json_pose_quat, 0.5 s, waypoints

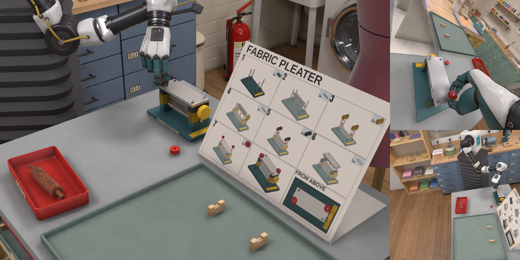R 429 -334 114, 0 0 -100, -15 -99 0, 18, tips 15 30 124, 24 62 126, 6 63 125, -10 43 56, -22 42 51. Base. Camera 434 -1702 786, 5 85 -52, 100 -6 0
{"arm": {"position": [0.429, -0.334, 0.114], "rotation": [0.001, -0.997, 0.074, -0.001], "gripper": 0.018, "thumb": [0.015, 0.030, 0.124], "index": [0.024, 0.062, 0.126], "middle": [0.006, 0.063, 0.125], "ring": [-0.010, 0.043, 0.056], "little": [-0.022, 0.042, 0.051]}, "base": [0.000, 0.000, 0.000]}

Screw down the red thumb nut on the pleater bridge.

{"arm": {"position": [0.428, -0.333, 0.118], "rotation": [0.002, -0.946, -0.325, -0.002], "gripper": 0.034, "thumb": [0.015, 0.022, 0.124], "index": [0.024, 0.072, 0.126], "middle": [0.006, 0.071, 0.125], "ring": [-0.010, 0.041, 0.062], "little": [-0.021, 0.040, 0.056]}}
